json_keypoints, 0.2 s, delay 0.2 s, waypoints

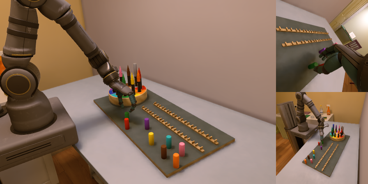R 389 -60 80, 0 0 -100, 42 -91 0, 33, tips 13 17 105, 18 62 105, 3 62 105. Base. Camera 63 -745 474, 44 80 -40, 86 -51 -7
{"arm": {"points": [388.5, -59.7, 199.7, 377.9, -35.9, 79.6, 399.8, -83.7, 79.7], "thumb": [12.5, 16.6, 104.7], "index": [18.3, 61.6, 105.4], "middle": [2.9, 61.8, 105.3]}, "base": [0.0, 0.0, 0.000]}

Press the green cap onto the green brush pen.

{"arm": {"points": [387.4, -59.7, 191.3, 378.1, -39.1, 71.2, 397.2, -80.7, 71.3], "thumb": [12.5, 23.6, 104.7], "index": [17.3, 56.6, 105.4], "middle": [3.9, 56.8, 105.3]}, "base": [0.2, 0.4, 0.000]}
